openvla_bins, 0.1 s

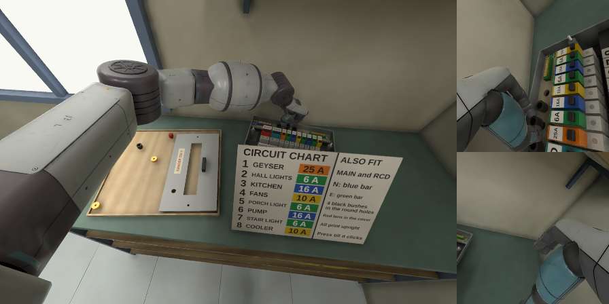R 564 -59 320, 0 62 79, 54 -66 52, 119, tips 21 -14 152, 30 130 154, 6 130 155. L 275 -126 807, -6 45 89, -95 24 -18, 5, tips 22 -40 152, 24 -76 154, 9 -56 78. Base. Head 3 52. Camera 624, 0 -62 -79

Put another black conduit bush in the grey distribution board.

128 128 128 128 128 128 255 128 128 128 128 128 128 128 128 128 128 129 130 128 128 128 0 128 128 128 128 128 128 128 128 128 128 128 128 128 128
